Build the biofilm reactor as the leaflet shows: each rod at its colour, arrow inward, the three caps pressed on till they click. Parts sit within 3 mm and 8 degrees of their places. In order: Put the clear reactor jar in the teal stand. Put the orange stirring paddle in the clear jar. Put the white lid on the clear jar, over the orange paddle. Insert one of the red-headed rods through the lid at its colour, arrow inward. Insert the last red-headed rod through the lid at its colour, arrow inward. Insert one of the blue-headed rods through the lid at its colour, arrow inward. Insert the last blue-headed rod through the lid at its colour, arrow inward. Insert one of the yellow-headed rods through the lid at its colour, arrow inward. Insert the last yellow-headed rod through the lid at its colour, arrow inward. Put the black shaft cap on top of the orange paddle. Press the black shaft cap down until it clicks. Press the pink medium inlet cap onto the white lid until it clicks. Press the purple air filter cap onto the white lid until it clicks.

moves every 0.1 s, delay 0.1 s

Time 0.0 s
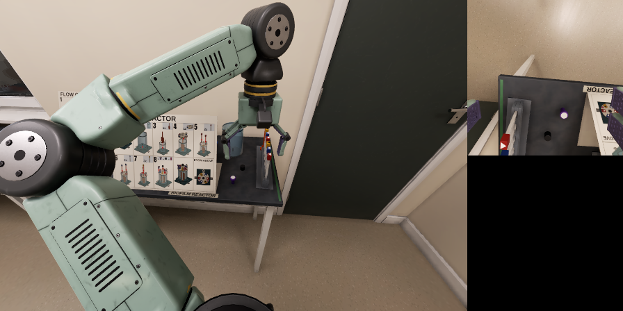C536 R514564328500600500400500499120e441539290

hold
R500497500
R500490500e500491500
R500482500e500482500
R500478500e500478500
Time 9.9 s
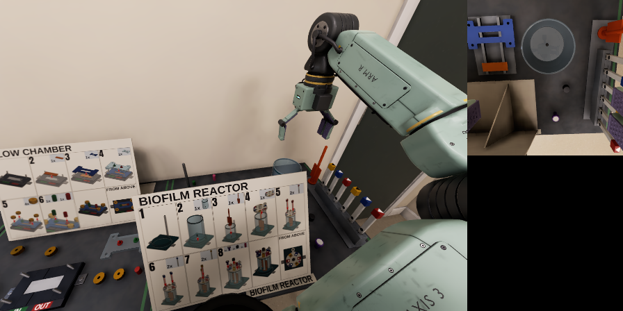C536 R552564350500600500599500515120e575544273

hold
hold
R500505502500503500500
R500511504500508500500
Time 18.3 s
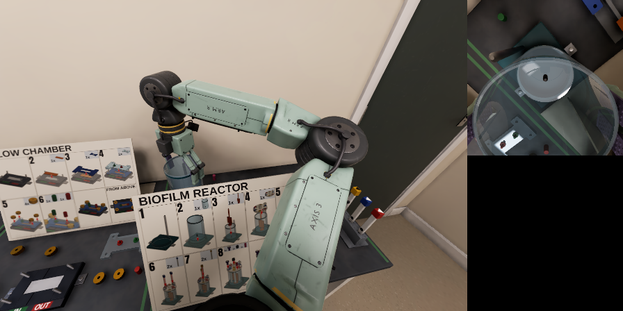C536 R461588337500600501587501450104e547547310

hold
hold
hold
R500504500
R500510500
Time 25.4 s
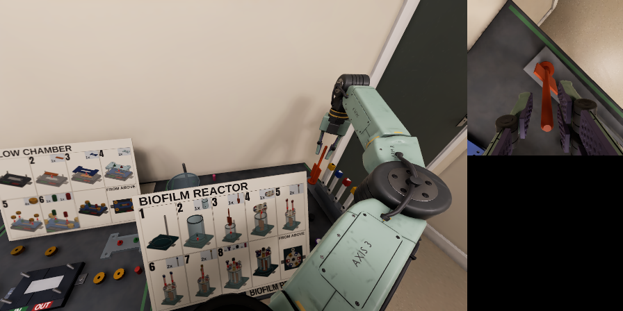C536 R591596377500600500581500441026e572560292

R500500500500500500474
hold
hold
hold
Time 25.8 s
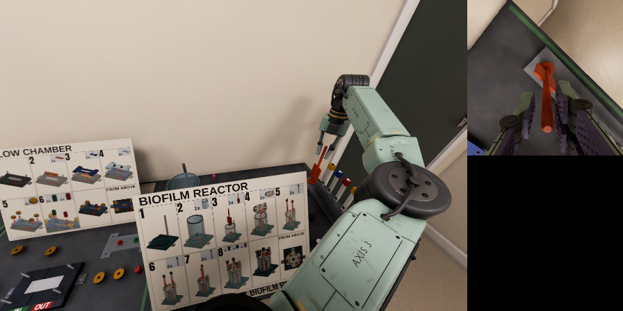C536 R591596377500600500581500441018e572560292

hold
hold
hold
R500500500
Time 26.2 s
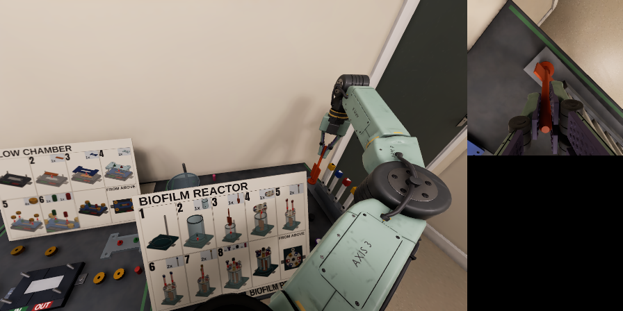C536 R591596377500600500581500441008e572560292

hold
hold
R500494500
R500487500
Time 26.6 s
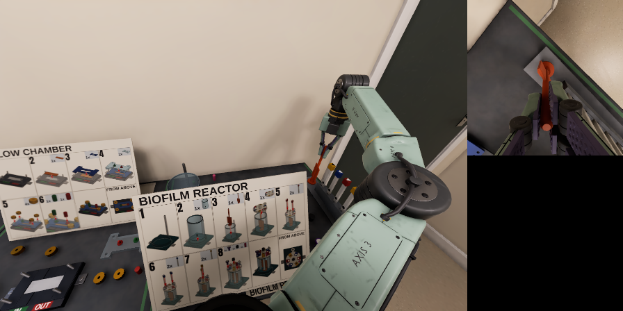C536 R591596377500600500581500441007e572560292

R499481500
R497480499500499499500
R489480496500496499500
R478481493500492500500
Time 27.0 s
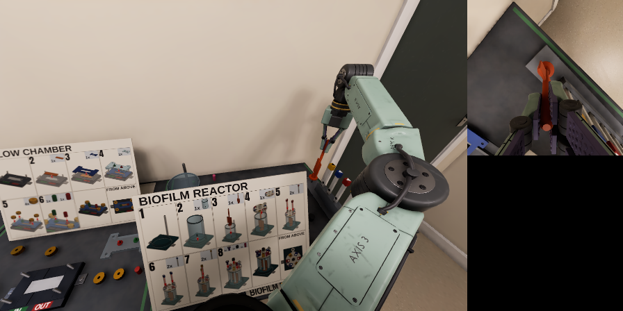C536 R590588376500600500581500442006e570557293

R464480489500487501500
R453479485500483501500
R445479483500480500500
R442479482500479500500
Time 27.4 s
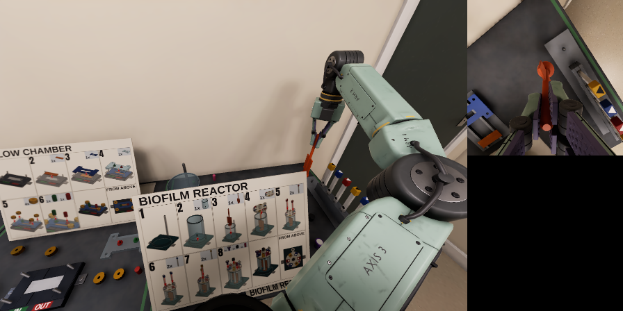C536 R573579371501600501592500460006e572552288

R441480481500479501500
R441481481500479501500
R440480481500478501500e495494503
R441480482499479501500
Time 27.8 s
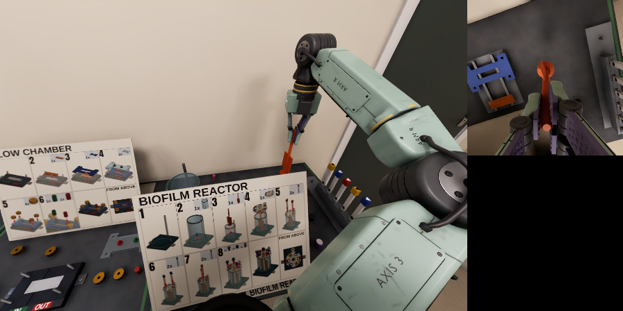C536 R548571363501600502600499490006e572548283

R439480482499478501500
R439481482500478500500
R440481481500478500500
R439482481499478501500
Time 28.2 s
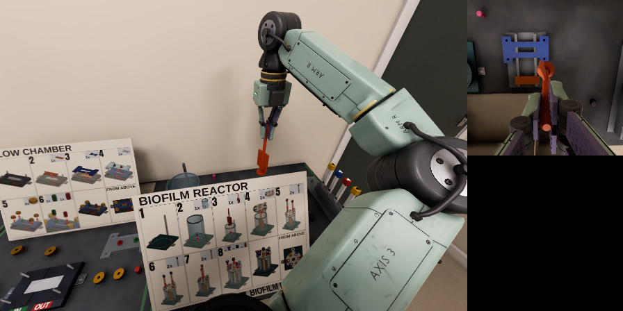C536 R523562355501600502597499522006e568544287

R439484482499478501500
R439487482500478500500
R438490482500478500500
R436491482499478500500
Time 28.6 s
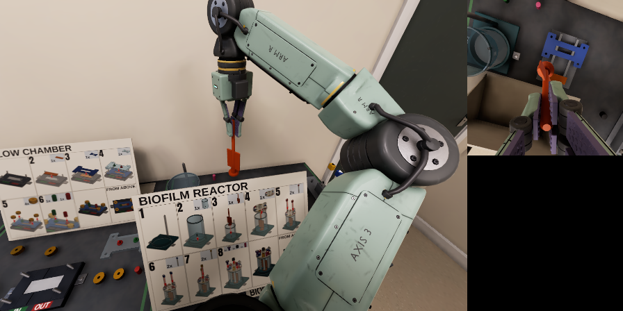C536 R497556347501600502585498552006e559539294

R436494482499478501500
R440497483499479501500
R448502485499482501500
R458507488499486500500
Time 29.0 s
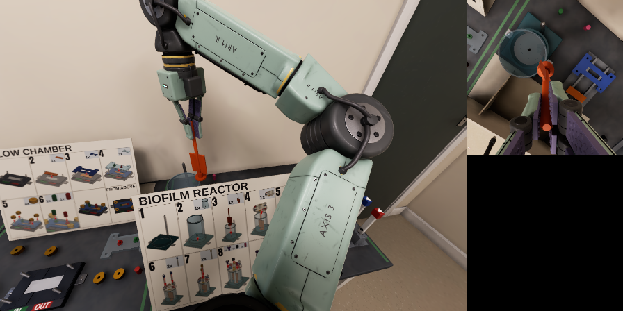C536 R471554339501600501565499576006e544535303

R473513493500490501500
R485520496500494501500
R495531499
R499540500
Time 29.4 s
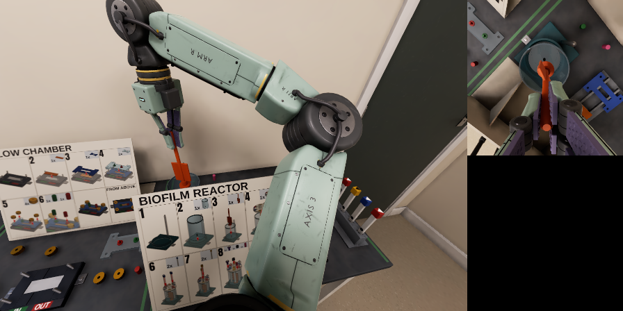C536 R460561336500600500554500584006e538537308

R501545501
R501545500
R500533500
R500520500
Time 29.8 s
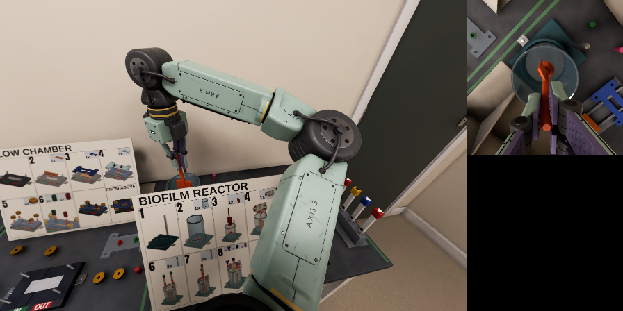C536 R460580336500600500554500584006e543544311

R500508500
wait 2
R500500500
hold
R500501500500497500500
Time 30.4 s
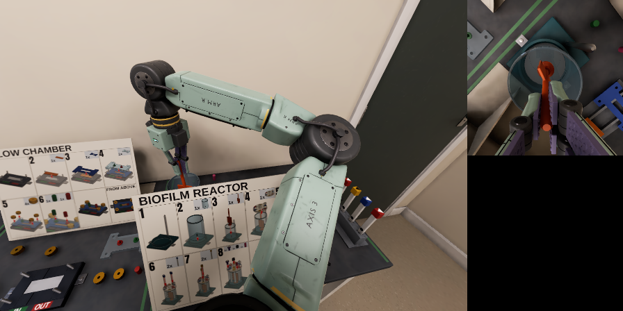C536 R460583336500600500554500584006e544547312

R500502501500492500500
R499504501500485500500
R499505501499480500500
R499506500499481500500
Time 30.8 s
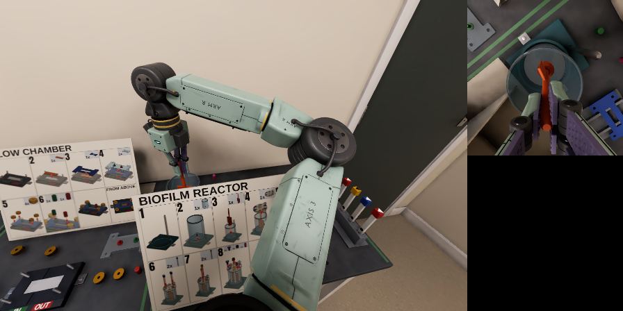C536 R460585336500600500540500592006e544549313

R500506501500484500500
R500507500500490500500
R500509500
R500511500
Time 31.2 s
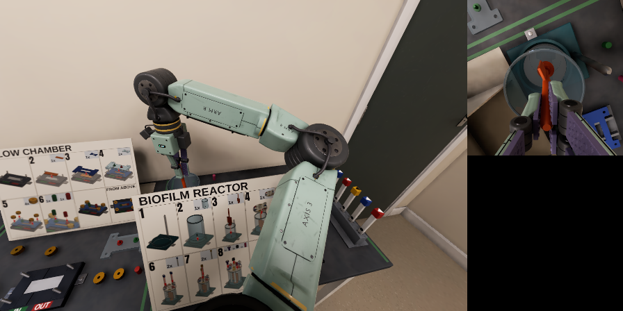C536 R460588336500600499522501598006e543553315

R500512500
R500511500
R500509500
R500505500
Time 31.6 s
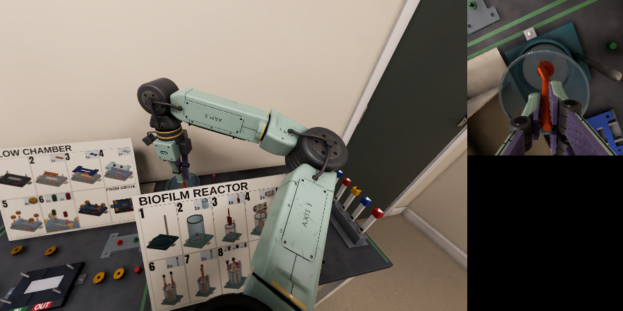C536 R460592336500600499522501598006e544556315

hold
hold
R500501500500500500514
hold
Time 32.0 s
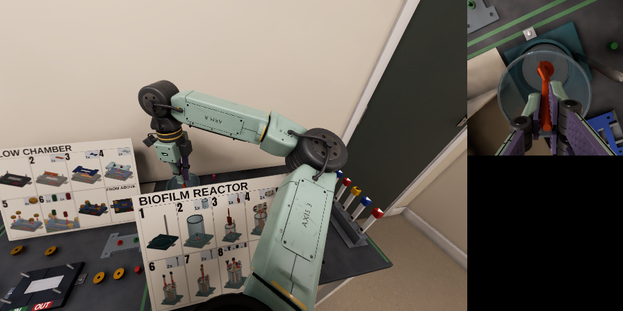C536 R460593336500600499522501598007e545556316

hold
hold
hold
hold
R500496500
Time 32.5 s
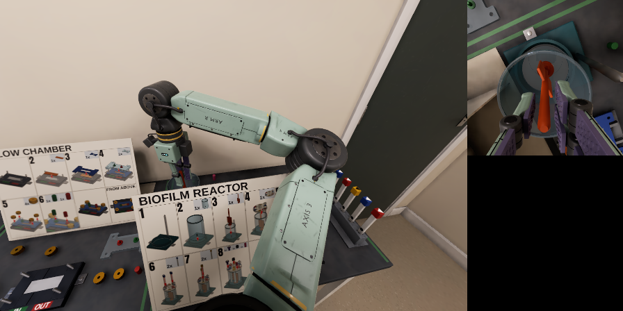C536 R460593336500600499522501598021e545556316

R500490500
R500477500
R500463500
R500455500
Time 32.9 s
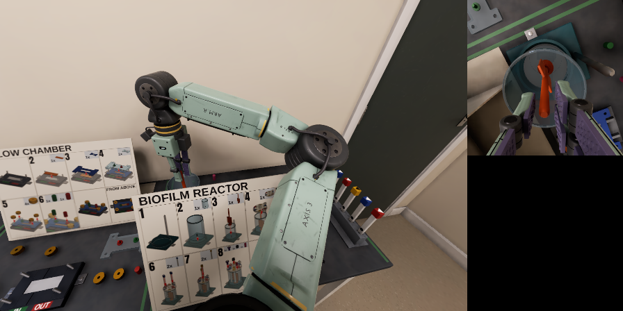C536 R460586336500600499522501598021e544554315

R500455500
R497462498500500500518
R491472495
R480479489
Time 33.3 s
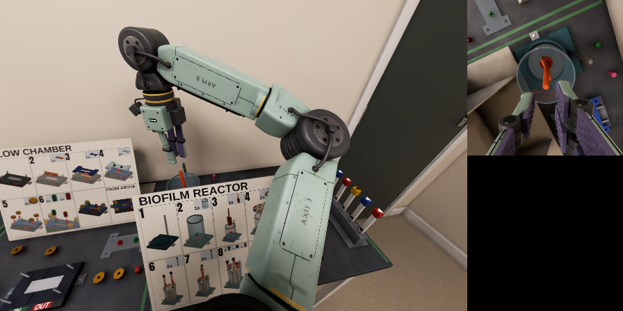C536 R459569336500600499522501598024e539545313

R466485481
R453489475
R445494471
R443497469e451493509
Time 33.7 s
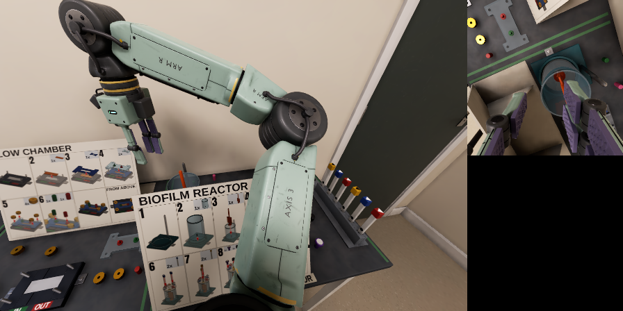C536 R443562327500600499522501598039e527538314

R442499467e446499511
R441501467e442501508
R441501468e440504505
R442501469e441502498
